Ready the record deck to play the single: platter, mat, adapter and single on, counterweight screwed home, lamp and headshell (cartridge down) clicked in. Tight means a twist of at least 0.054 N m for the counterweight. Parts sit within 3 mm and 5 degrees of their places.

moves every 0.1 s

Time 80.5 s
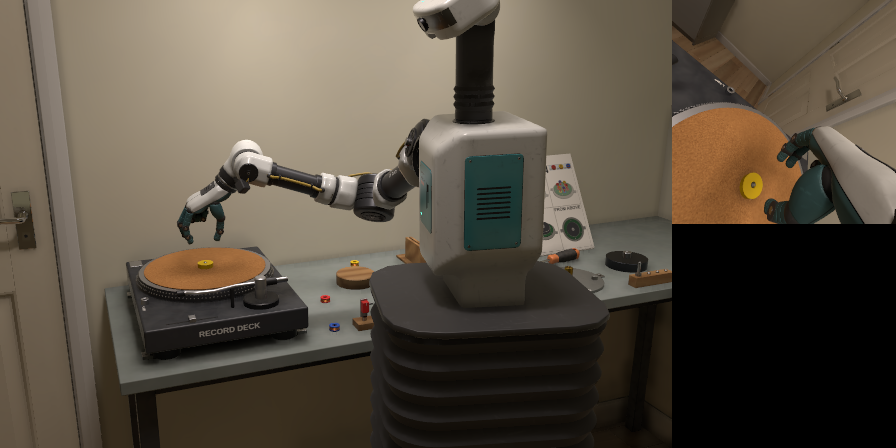C517 R420636666493598518402497479048t515516625i524578626m506578626r490540566l478539559e524611658

hold
R503495494500498499500t500505500i500494500m500494500
R506491488499495499500
R510484479498490499500t500505500m500494500
R515479471498486498500t500504500i500494500m500494500
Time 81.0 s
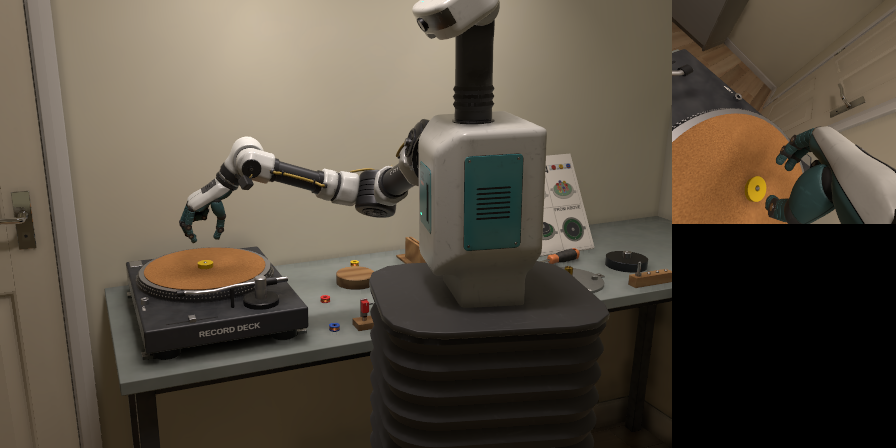C517 R422633661493598517404498472038t515520625i524573626m506573626r490540566l478539559e525608660

R519475464498483497500t500504500
R520476460497481497500t500504500
R519478462497481497500t500505499i499497499m500497499r500500499
R517482466497483497500t500502500i500500499m500500499r499500500
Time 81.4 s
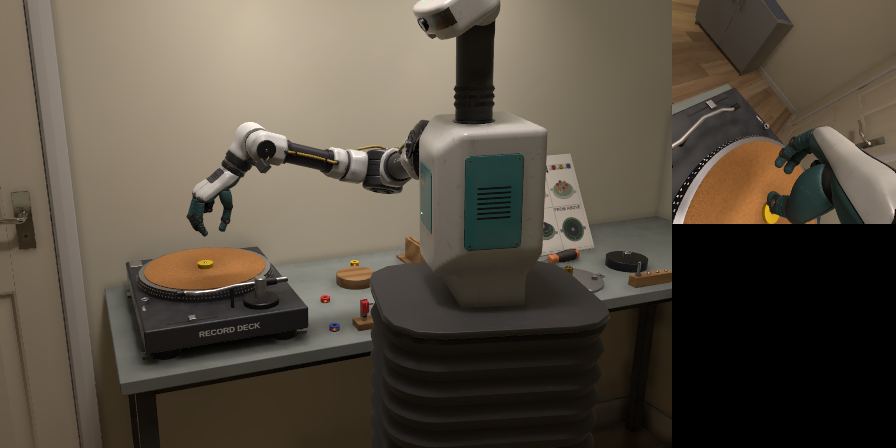C517 R430624646493599512414500448028t515525624i524568625m506568626r490540566l478539559e529596667

R512488475498488497500i500501500r499500500
R508492483498492498500m500501500r500500501
R504496491
hold
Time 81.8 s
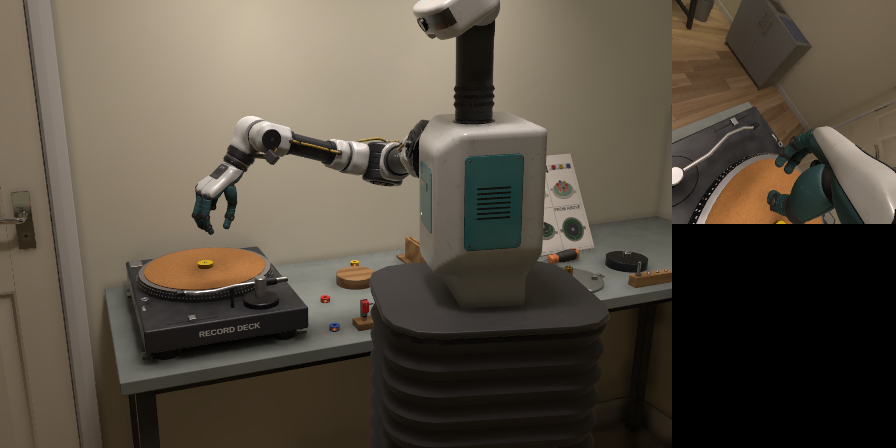C517 R434621638495599509422501438028t515525625i524569625m506568625r490540566l478539559e529593668

hold
hold
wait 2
R498499498
hold
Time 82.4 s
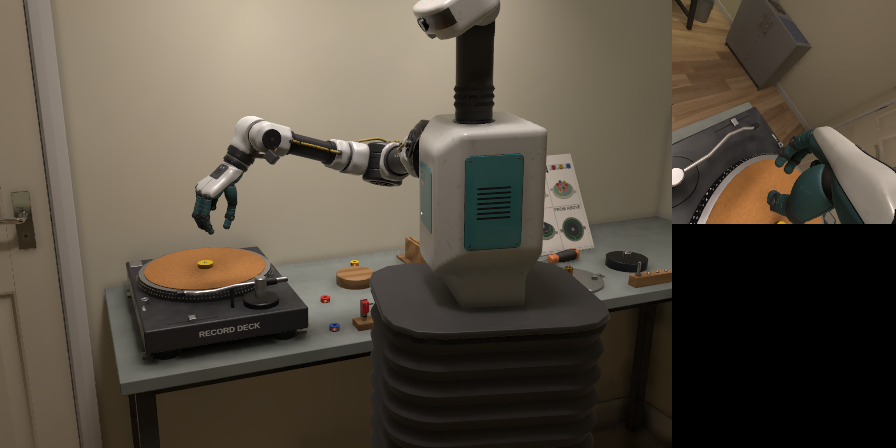C517 R434621638495599509422501438028t515525625i524569625m506568625r490540567l478539559e529594667

hold
hold
B500500499
B496500491
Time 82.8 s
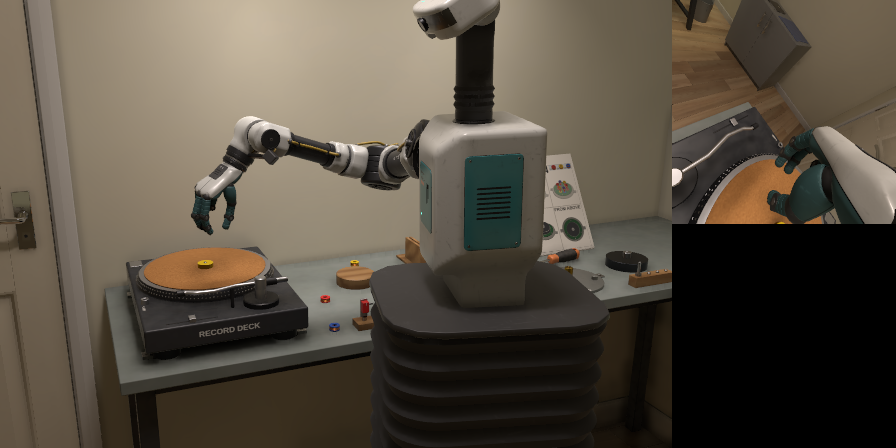C517 R433621639495599509421501438028t515525625i524569625m506568625r490540567l478539559e528595667

B489499477
B481499461
B474499448
B469499438
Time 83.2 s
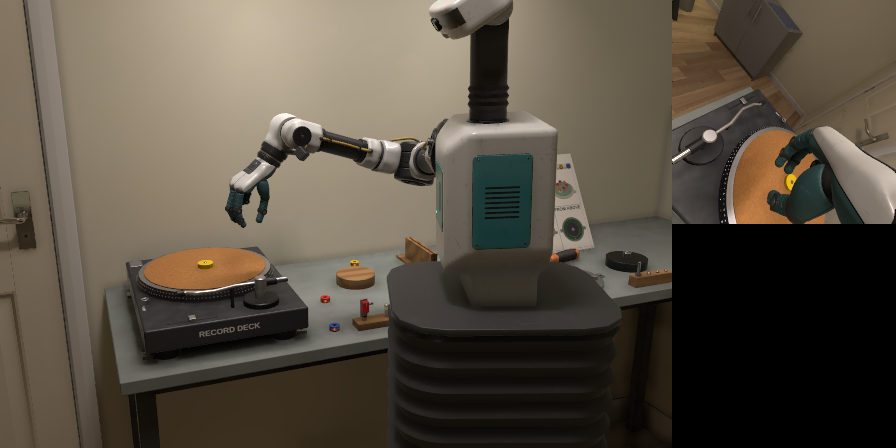C517 R455621655496599509414502449028t515525625i524569625m506568625r490540567l478539559e549593670

B467499432
B468499433
B469499436
B474499445
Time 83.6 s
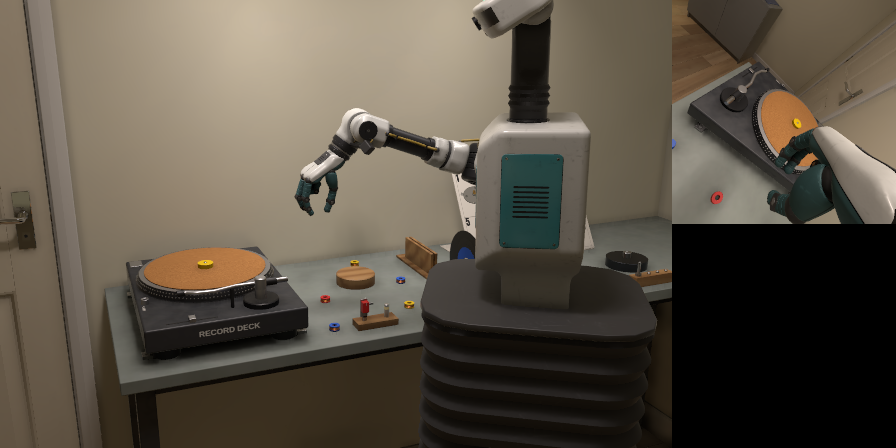C517 R494621674497599510406501467028t515525625i524569625m506568625r490540567l478539559e588595670

B480499458
B487499473
B494499488
B496498489
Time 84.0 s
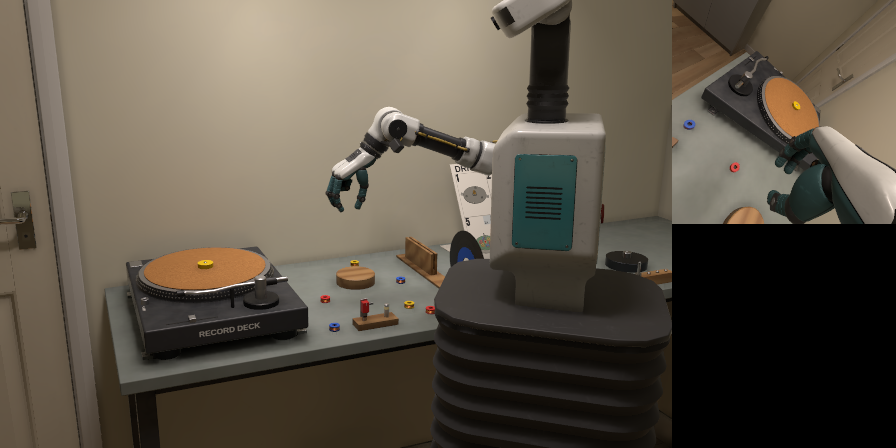C517 R508621679498599510403501474028t515525625i524569625m506568625r490540567l478539559e605595667

B491495478
B483492461
B476489448
B471487437
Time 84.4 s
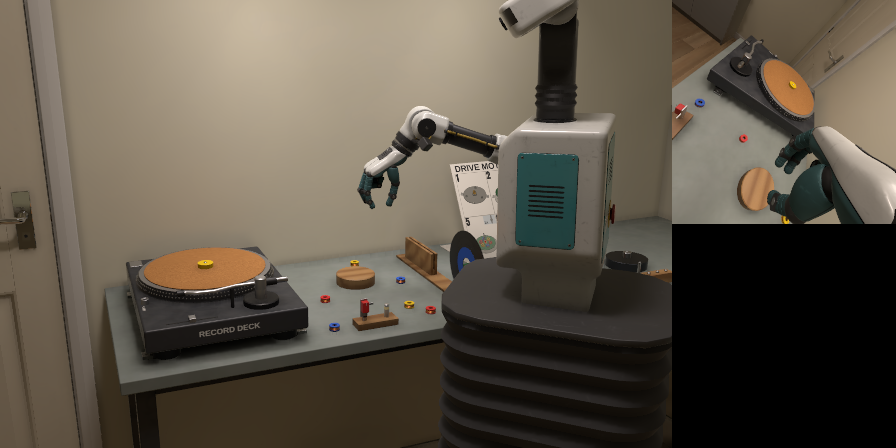C517 R534621689500599510401501486028t515525625i524569625m506568625r490540567l478539559e627593666

B469486433
B469486432
B471487437
B476489446
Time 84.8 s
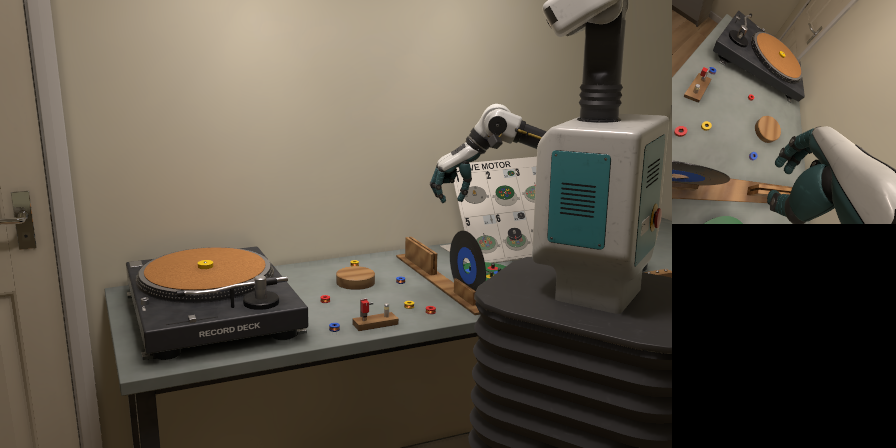C517 R578621697501599510400501506028t515525625i524569625m506568625r490540567l478539559e664595656

B482492458
B489495473
hold
hold
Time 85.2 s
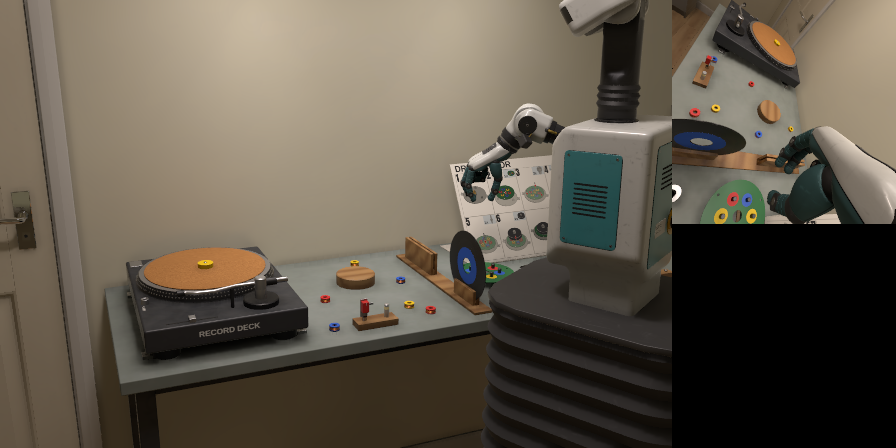C517 R593621697502599510401501513028t515525625i524569625m506568625r490540567l478539559e679595649

hold
hold
hold
hold
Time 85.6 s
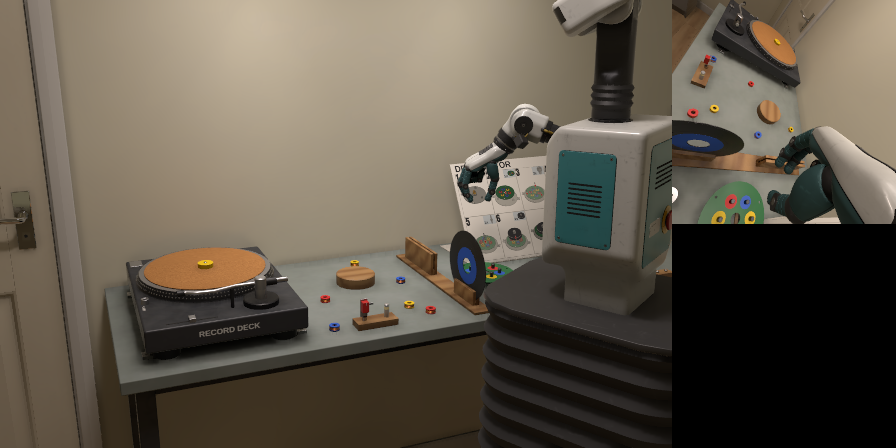C517 R592621697503599510401501513028t515525625i524569625m506568625r490540567l478539559e679595649

hold
hold
hold
R497499494500498500500
R494499488499495500500
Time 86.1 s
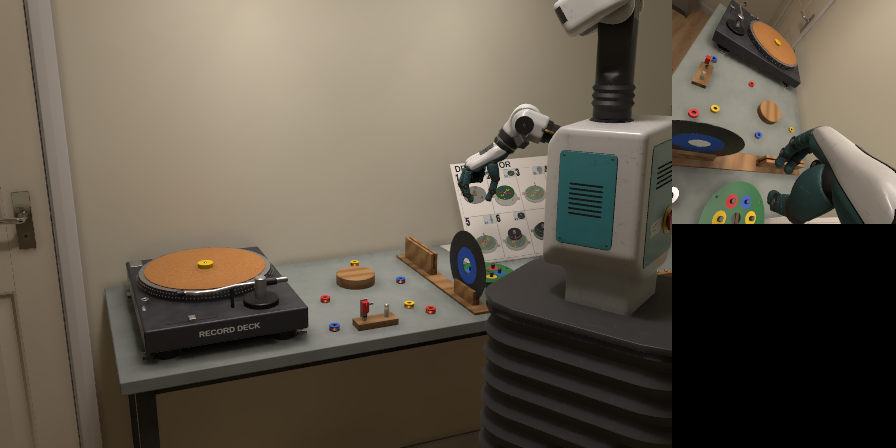C517 R592621697502599510401501512028t515525625i524569625m506568625r490540567l478539559e679595649

R490499478498490500500
R486501469497485500500
R484504463496482499500
R482506460496481499500
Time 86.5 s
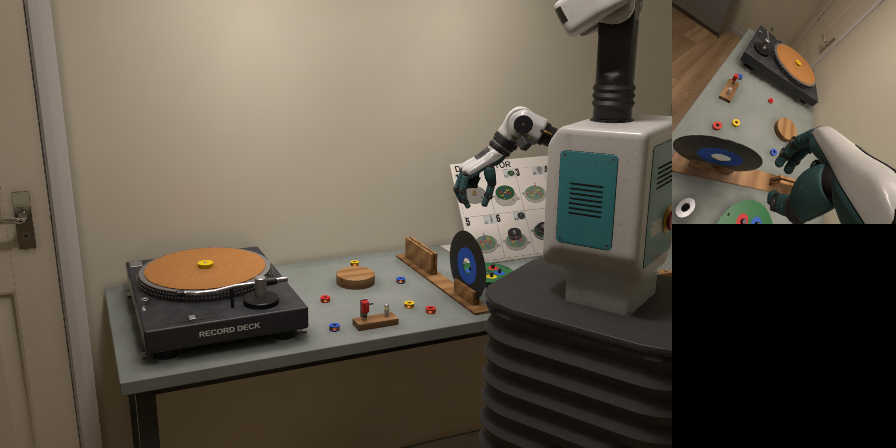C517 R587622685501600506400502492028t515525625i524569625m506568625r490540567l478539559e674601649

R482508461496482499500
R484509465496483500500
R489506474497488500500
R494504483498493500500
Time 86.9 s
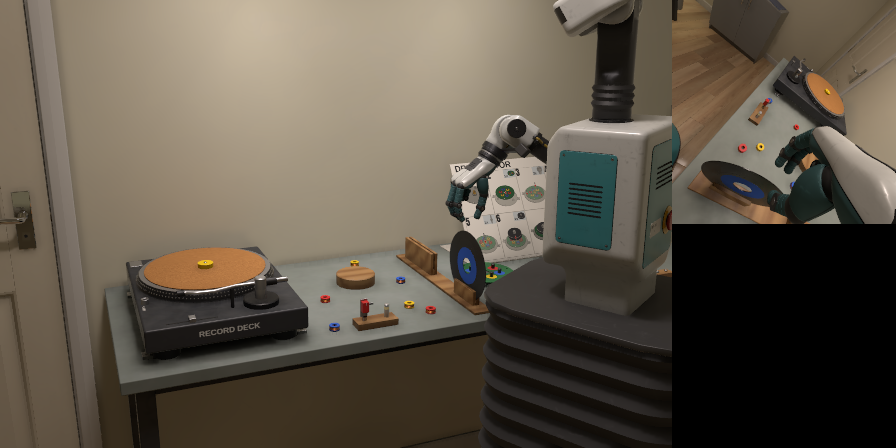C517 R580626671501600502405501469028t515525625i524569625m506568625r490540567l478539559e665613647

R497501492499497500500
hold
R499498499
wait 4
R500499498
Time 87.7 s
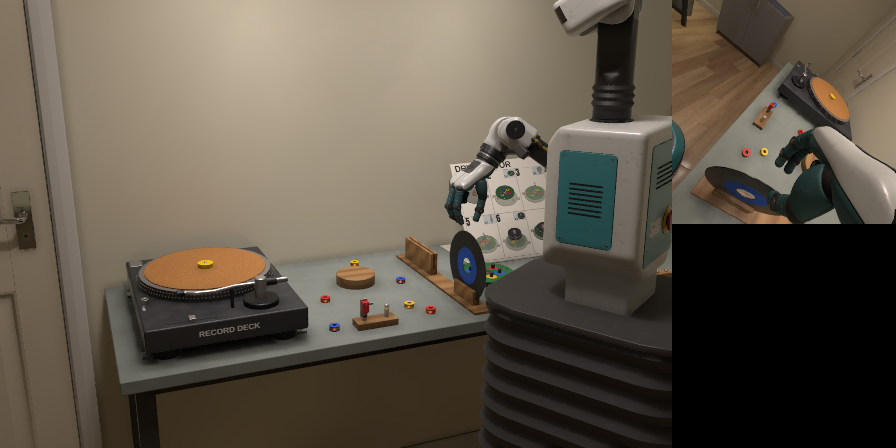C517 R580627669501600501406501467028t515525625i524569625m506568625r490540567l478539559e663615646

hold
hold
hold
R500501499
R500504499
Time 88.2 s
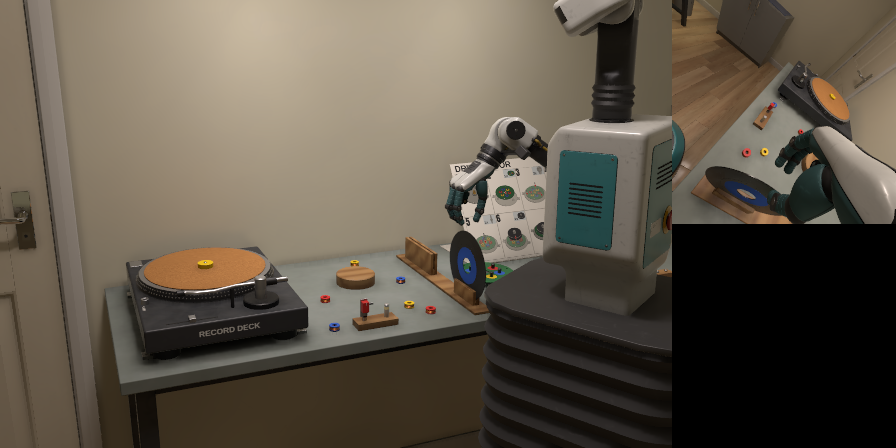C517 R580627669501600501406501467028t515525625i524569625m506568625r490540567l478539559e664614646

R500508499500499499500
R500512499
R499514499
R500515499
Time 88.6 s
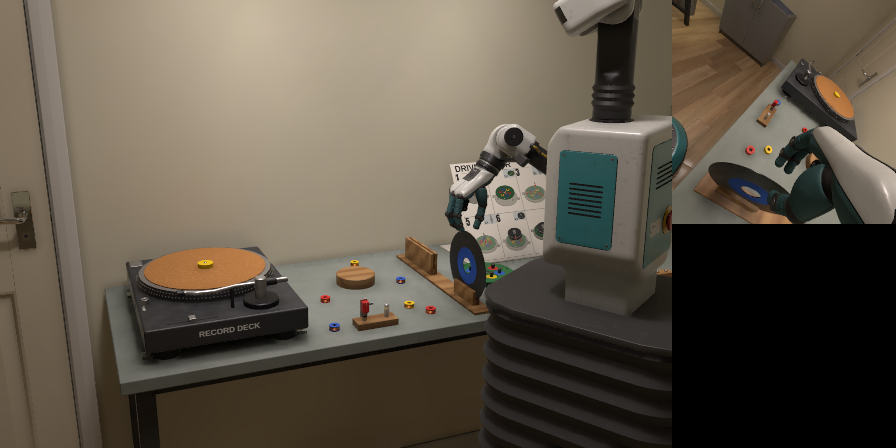C517 R580632669502600500406502466028t515525625i524569625m506568625r490540567l478539559e663617644

R500514499
R500512499
R499508499
R499504499
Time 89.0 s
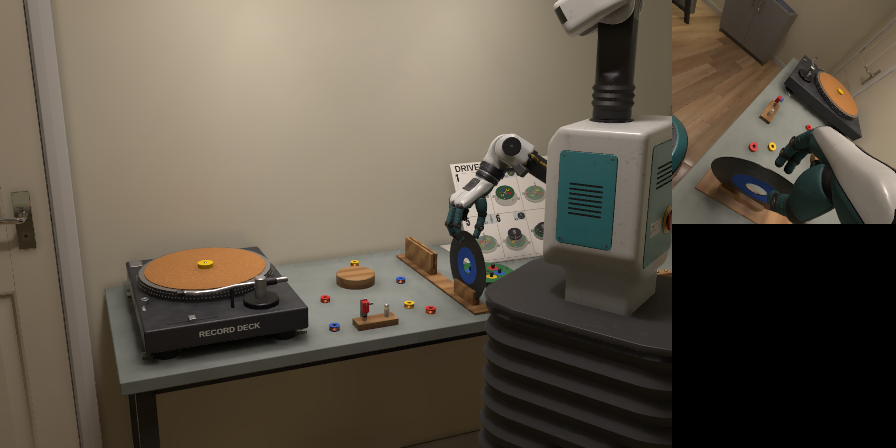C517 R580638669502600500406502466028t515525625i524569625m506568625r490540567l478539559e663620642

hold
R500499499
Rt500506500i500495500m500496500
hold
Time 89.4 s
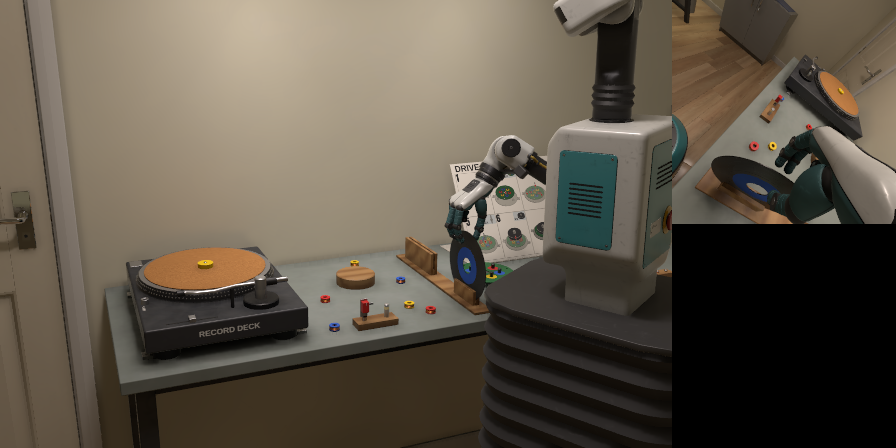C517 R580639669502600500406502466027t515526625i524568625m506568625r490540567l478539559e664620642

Rt500506500i500495500m500496500
Rt500505500i500495500m500496500
Rt500505500i500495500m500496500
Rt499505500i500494500m500496500
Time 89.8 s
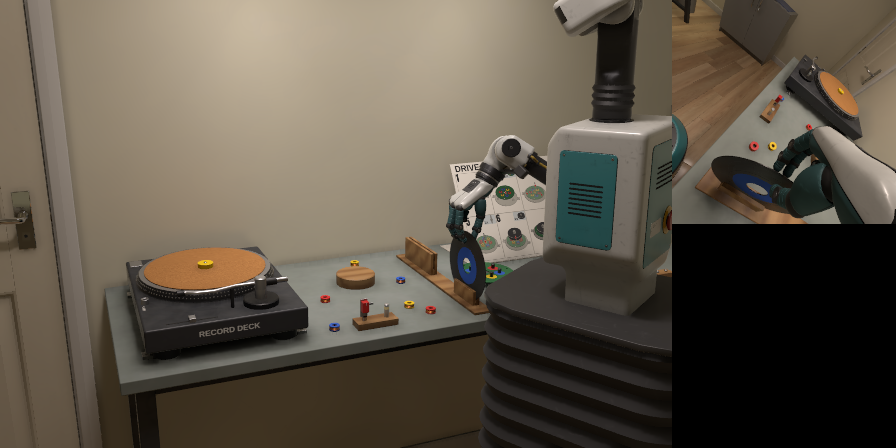C517 R580639669502600500406502466013t516533625i524561626m506562625r490540567l478539559e664620642

Rt499505500i500494500m500495500
Rt500505500i500494500m500495500
Rt500505500i500494500m500495500
Rt500505500i500494500m500495500
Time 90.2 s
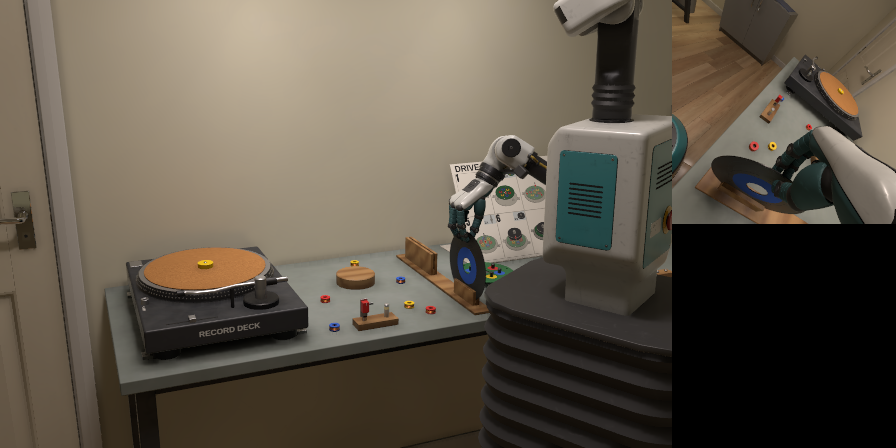C517 R580639669502600500406502466001t515539625i524554626m506556625r490540567l478539559e664620642

Rm500495500
Rt500502499i499497499m500498500
Rt502518493i497491496m499495497r500500498l501500499
Rt504533483i495485492m499488492r500500497l501500497
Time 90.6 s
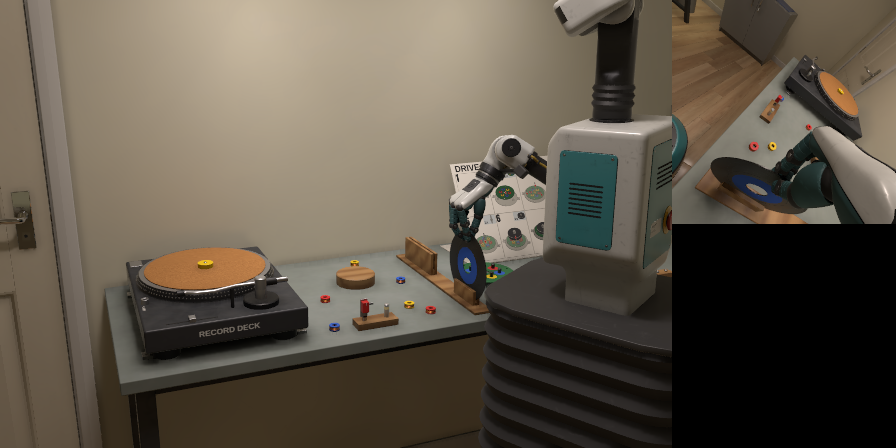C517 R580638669502600500406502466000t515539625i524551626m506553625r490540566l479539559e664620642

Rt506543474i495481490m498484489
Rt507541475i496480489r500500497
R499497499t507540476i498478488m497484490r500500497l500500498
R499496498i496478489l501500498
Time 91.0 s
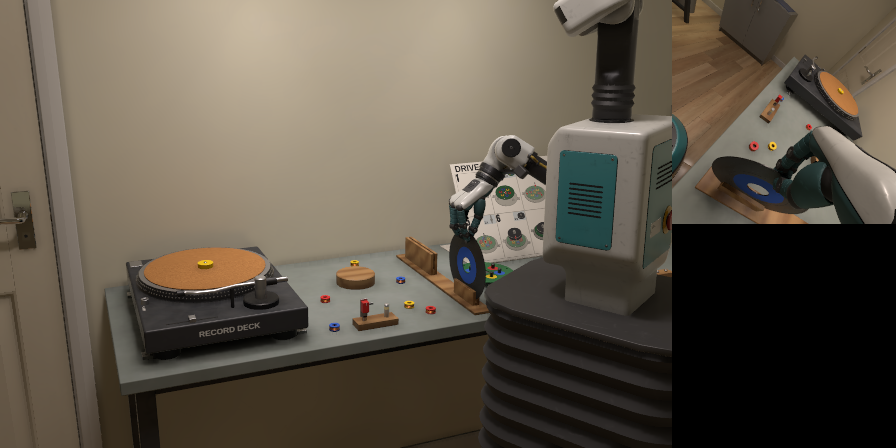C517 R580638669502600500406502466000t515542624i523552626m507552624r490540563l479539556e664620642

R499492498r500500497l501501498
R500488499r500500497l500501498
R500481499
R500476499r500501497l500500498
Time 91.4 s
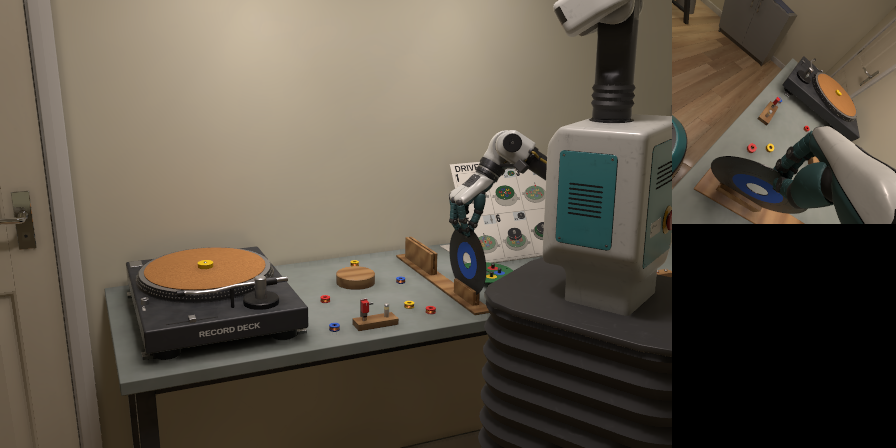C517 R580634669501600500406502466000t515542624i523552626m507552624r490540559l479540553e664618644

R499472500499502500500
R497472501498504500500l500501498
R494477502496508500500
R492483504494511500500r499501499
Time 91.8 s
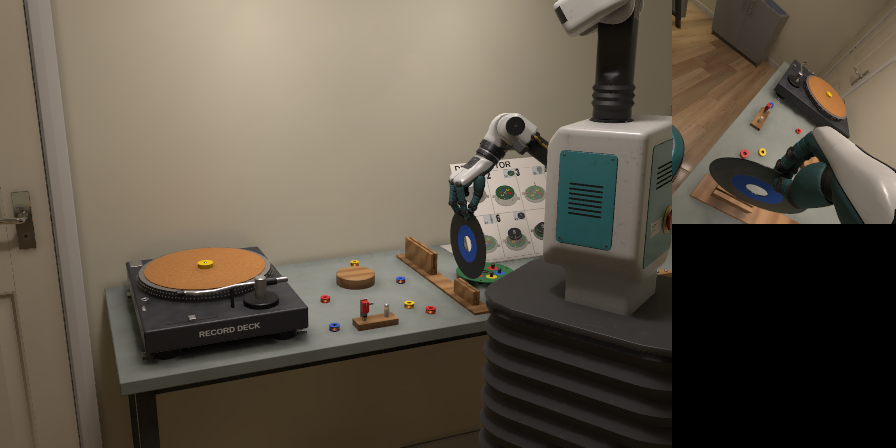C517 R579624670501600497404501472000t515542624i523552626m507552624r490541557l478541551e661614647

R491488506492514500500
R490491507491515500500
R489493507490517500500r500502499
R488495507490517500500
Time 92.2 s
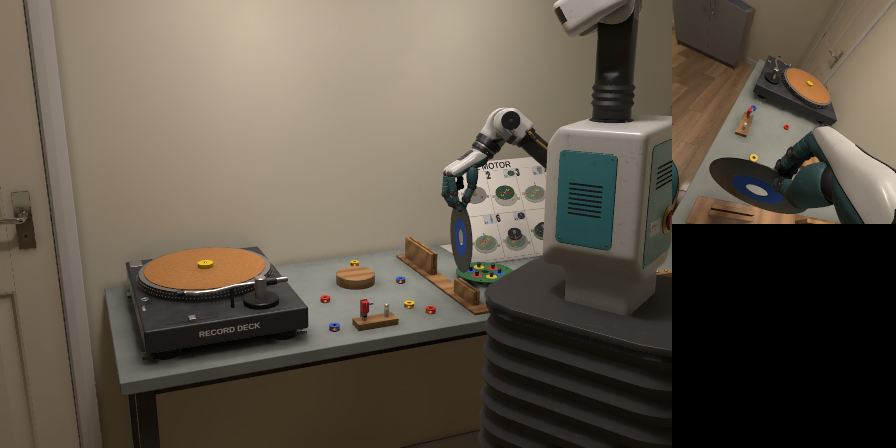C517 R575620673499599484400498493000t515542624i523552626m507552624r490542556l478541551e656615648

R488495507489517500500
R488495507489517500500
R488494507489517500500
R487495507490516500500
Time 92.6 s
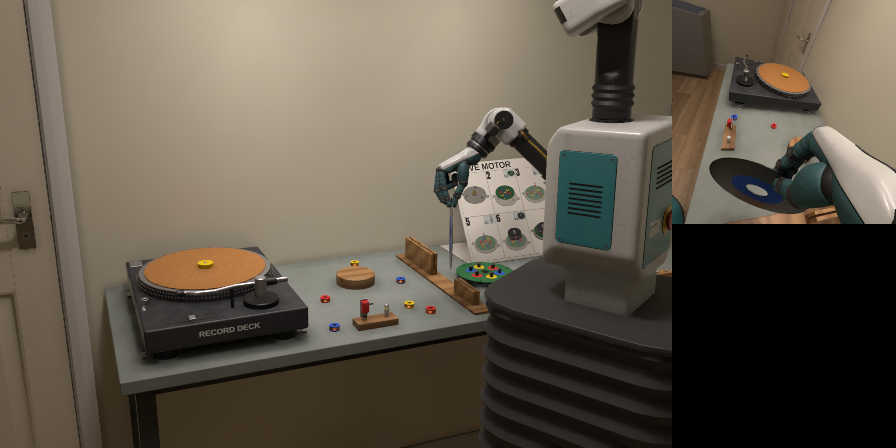C517 R570618676493595469402499519000t515542624i523552626m507552624r490543556l478541551e651617648

R487495506489516501500
R487495506489516501500
R488496506489516500500
R487496507488516500500
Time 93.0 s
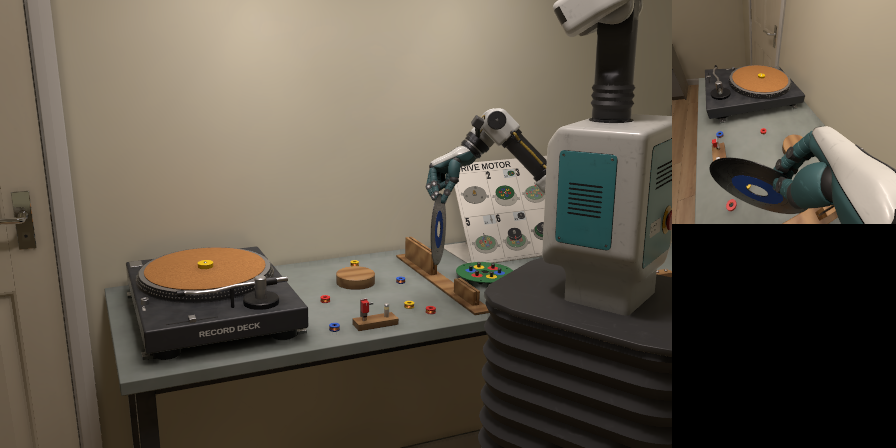C517 R564617679484589456409504541000t515542624i523552626m507552624r490543556l478541551e645619648

R487497507488516500500
R487497506488515500500
R487497505488515500500
R486497506488515500500
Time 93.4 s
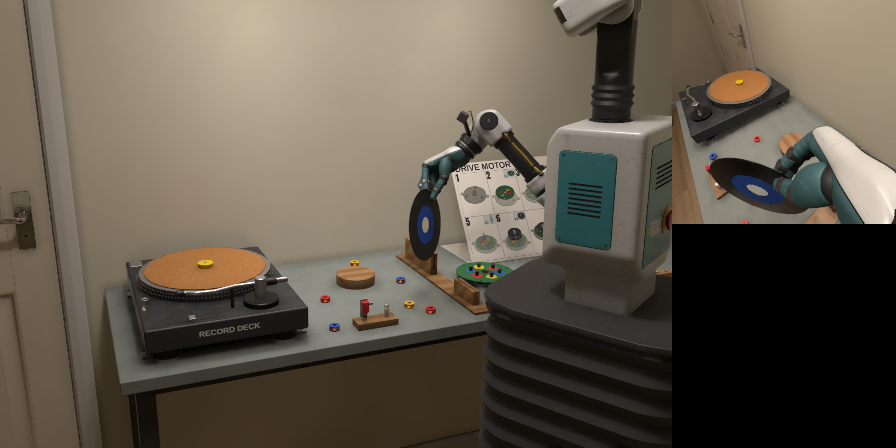C517 R558616681473579446420513559000t515542624i523552626m507552624r490543556l478541551e639620647

R486498506488515500500
R486499506487515500500
R486499505487515500500
R486499505487515499500
